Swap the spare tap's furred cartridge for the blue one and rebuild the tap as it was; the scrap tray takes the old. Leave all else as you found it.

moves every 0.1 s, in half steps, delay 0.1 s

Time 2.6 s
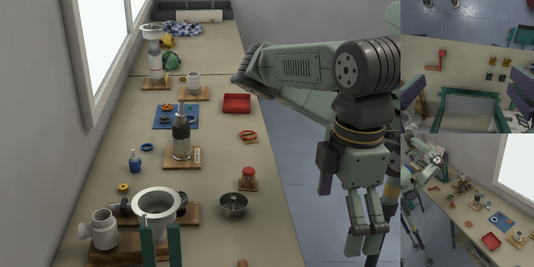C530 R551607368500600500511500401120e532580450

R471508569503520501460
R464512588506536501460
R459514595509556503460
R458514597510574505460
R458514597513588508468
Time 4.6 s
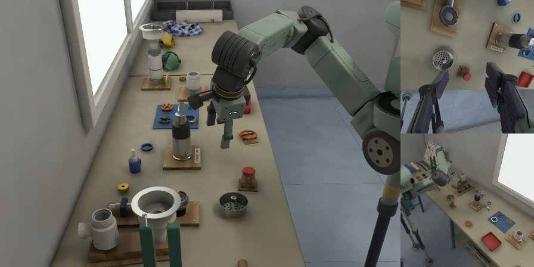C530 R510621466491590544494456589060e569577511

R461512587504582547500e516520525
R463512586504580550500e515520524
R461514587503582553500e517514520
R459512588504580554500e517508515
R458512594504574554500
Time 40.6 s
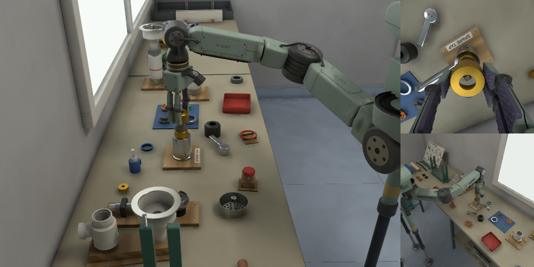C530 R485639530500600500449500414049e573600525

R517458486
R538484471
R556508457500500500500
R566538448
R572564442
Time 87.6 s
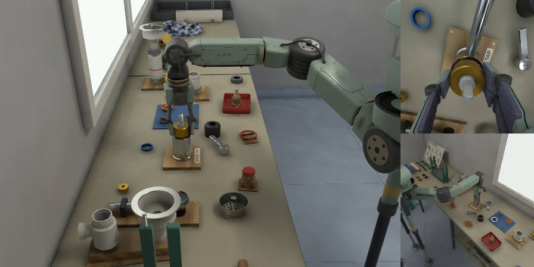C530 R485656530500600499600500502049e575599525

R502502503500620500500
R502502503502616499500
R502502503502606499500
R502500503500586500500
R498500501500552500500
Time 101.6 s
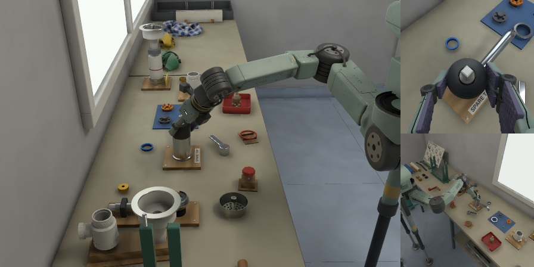C530 R485655529459578546575500566058e595607534

R501498502
hold
hold
hold
R502496499
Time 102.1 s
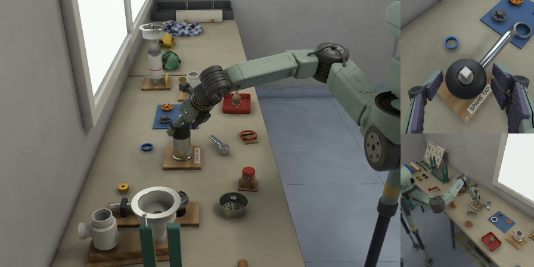C530 R486655530460579546575500566078e595607533

R504480495
R511460491
R517448486
R525446486
R538460492
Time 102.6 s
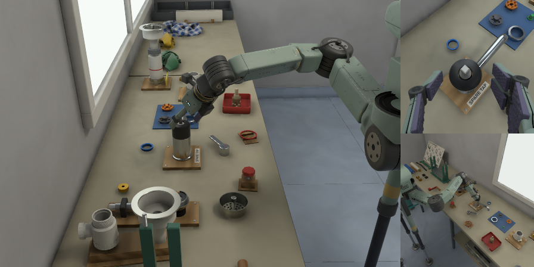C530 R489645527459579546575500566078e598601533

R551482498
R568510501
R581534504501498502484
R586556508
R583570511
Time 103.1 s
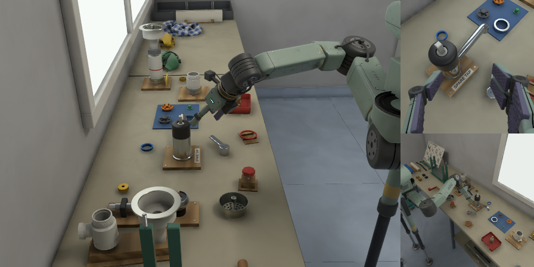C530 R508649528458578546574500567074e617604534

R578576509
R569572508500500500500
R553556504
R537538502
R517520501
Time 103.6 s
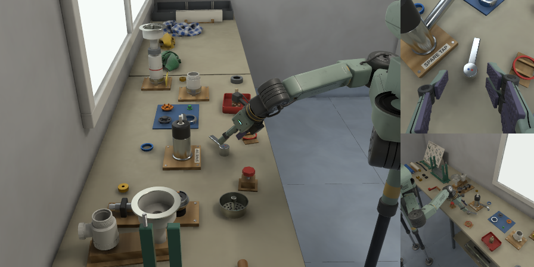C530 R525666529458578546574500567062e636614533

hold
hold
R501500502
R499502503500498500491
R494514509
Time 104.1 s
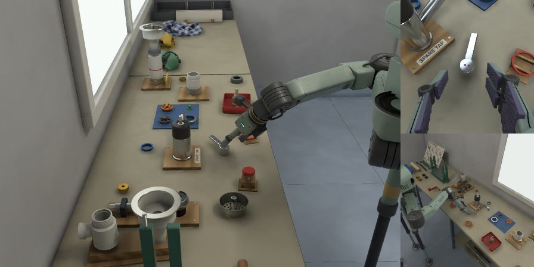C530 R526667529458578546574500568062e637615532

R486526516
R480536520
R478538521
R481532519e484512505
R487524513
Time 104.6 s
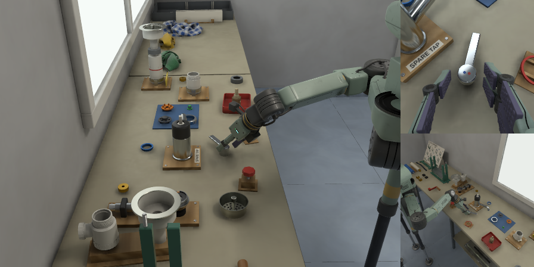C530 R521675535458578546573500568053e633620534

R493514507
R498506504
hold
R500500500500502500468
hold
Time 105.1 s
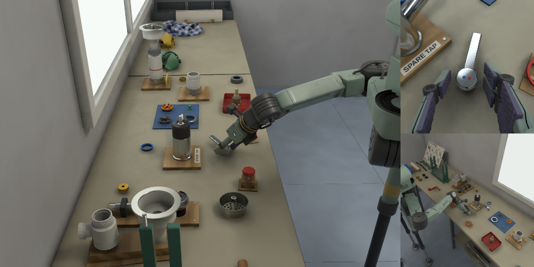C530 R520677536458578546574500567051e632620534

hold
hold
hold
hold
hold
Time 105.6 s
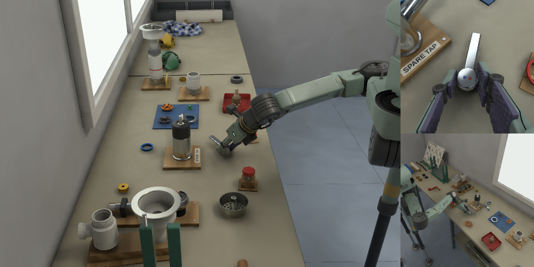C530 R520677536458578546574500567033e632621534

hold
hold
hold
R500482500
R498460501
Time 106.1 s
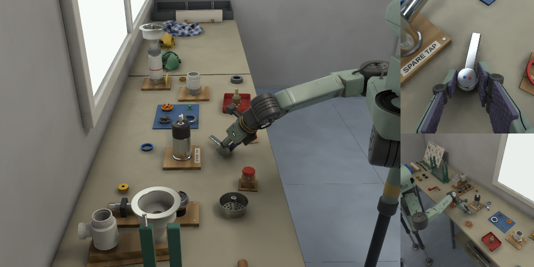C530 R520676536458578546574500567033e632620534

R493436500500506500500
R486420497499514498500
R473408496498522497500
R460400493499530498500e415434500
R449404490499534498500e399432494
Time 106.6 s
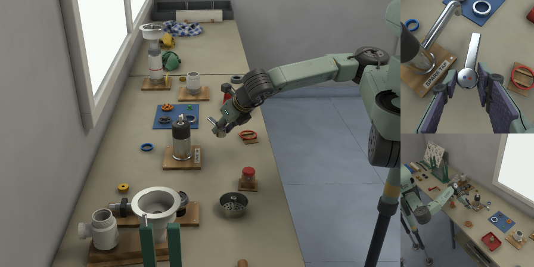C530 R516657535465579550582500557032e625610535

R437408488500534500500e389436486
R429422486503532501500
R421430484504532502500
R421446484504528502500
R429466486504520502500
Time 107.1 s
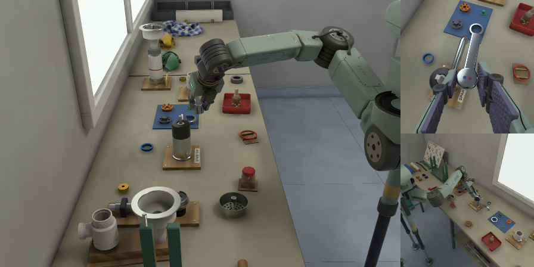C530 R495633531484579559596500527032e588593528

R443486489504512502500
R457504492503506501500
R477522498
R493530500
R500520500
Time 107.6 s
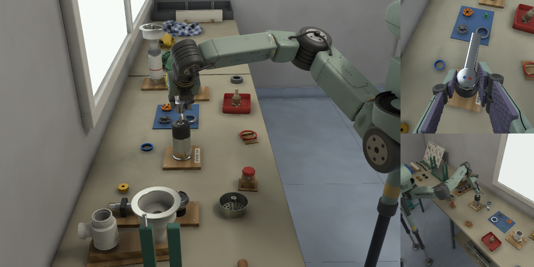C530 R485635529487578561598500521032e577593524

R500506500
R500500500
hold
R500502500
R502508499
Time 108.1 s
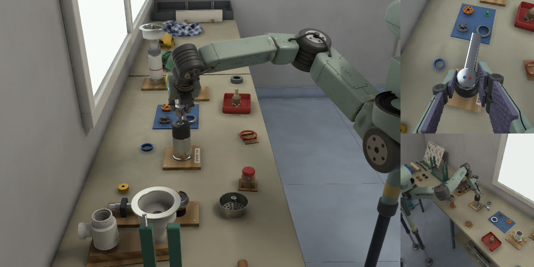C530 R485636529487578561598500521032e577594525

R502516499
R500520500
R500522500
R502524499
R502520499
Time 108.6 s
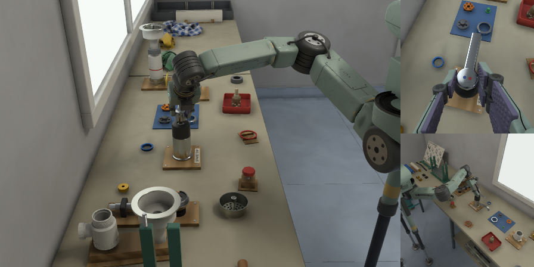C530 R485641529487578561598500521032e577596525

R500518500
R501518502
R501524502
R501530502
R501532502
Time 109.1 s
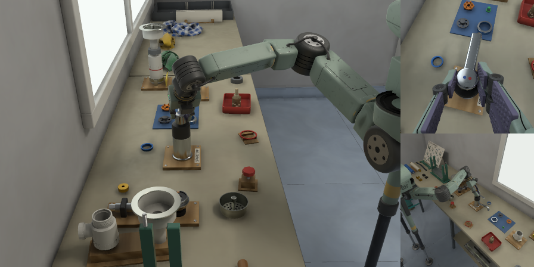C530 R485643529486577563598500521033e577597526

hold
hold
hold
R501508502
R501496502494502499519
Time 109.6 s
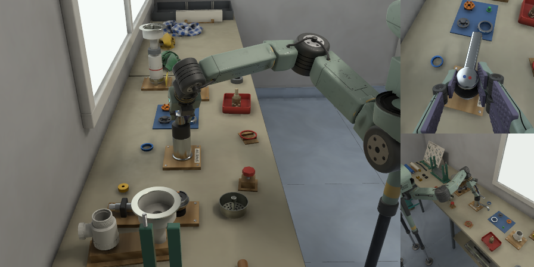C530 R485644529486577562598500522033e577597526

R503492501
hold
hold
hold
hold
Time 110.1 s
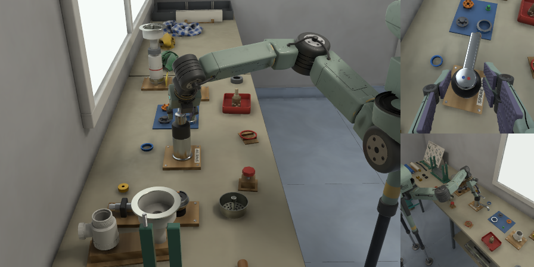C530 R485643529487578561598500521052e577597526

R499496498
R499478498
R500456500
R503442498
R506434491500500500540
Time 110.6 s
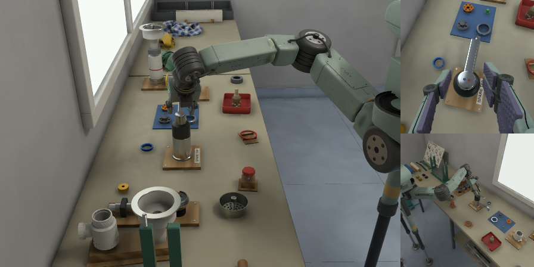C530 R485635529487578561598500521052e578593524

R518430469500500500540
R533428448500500500540
R544436428502500499540e510470489
R548452424502500499540e503484493
R540468433500500500540e500492496
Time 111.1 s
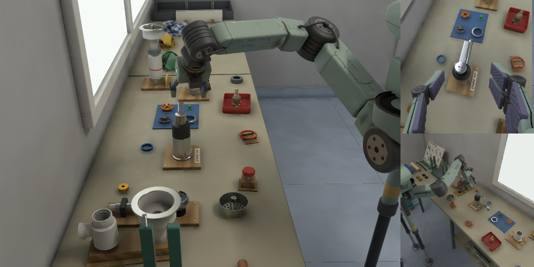C530 R495617514486578561598500522082e580585522

R532480453499502498539e494502499
R517490475e491508501
hold
R500502500500500500500
hold
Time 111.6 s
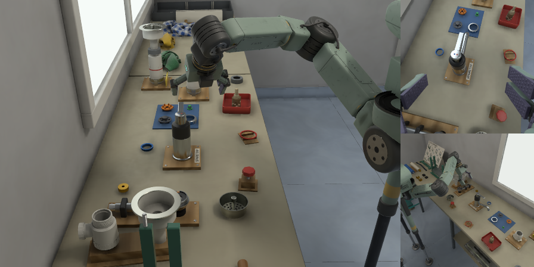C530 R499614508487578561598500521120e579585521

hold
hold
hold
hold
R499502498
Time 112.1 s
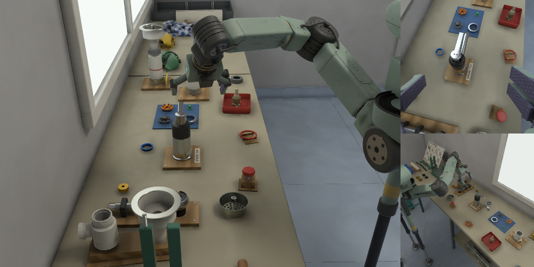C530 R499614508487578561598500521120e579585522

hold
hold
hold
hold
hold
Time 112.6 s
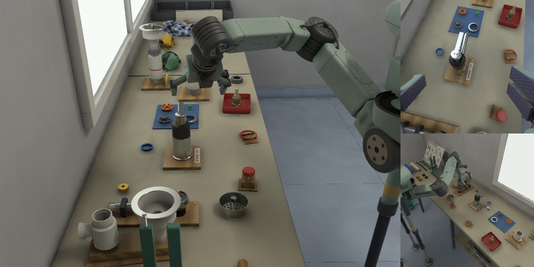C530 R499615507487578561598500521120e579585521

hold
hold
hold
hold
hold
